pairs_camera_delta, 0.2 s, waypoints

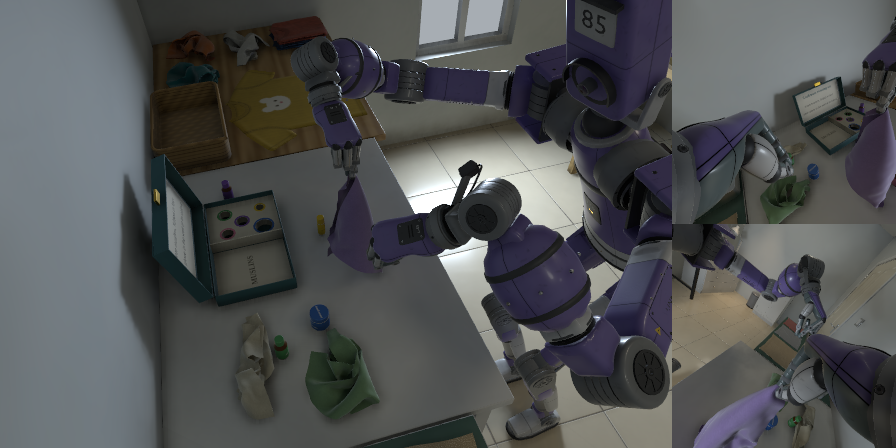R 28 -103 997, 11 80 60, 33 54 -78, 0, tips 14 41 124, 17 52 126, 6 45 63, -10 43 56. L 86 48 848, -7 40 91, 100 -3 9, 0, tips 14 -39 125, 18 -50 125, 6 -43 73, -10 -40 65. Base. Camera 971, -5 -69 -72

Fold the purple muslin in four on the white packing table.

R: position x=+0 y=+0 z=+0 rotation rx=+0.1 ry=-0.1 rz=+0.0 grip=+1 thumb thumb_x=+3 thumb_y=+9 thumb_z=-3 index index_x=+2 index_y=-10 index_z=-4 middle middle_x=+0 middle_y=+0 middle_z=+1 ring ring_x=+0 ring_y=-1 ring_z=+0 | L: grip=+1 thumb thumb_x=+0 thumb_y=-4 thumb_z=-1 index index_x=+0 index_y=-1 index_z=+0 middle middle_x=+0 middle_y=+0 middle_z=+0 ring ring_x=+0 ring_y=+0 ring_z=-1 | base forward=+0 left=+0 turn_left=+0.0
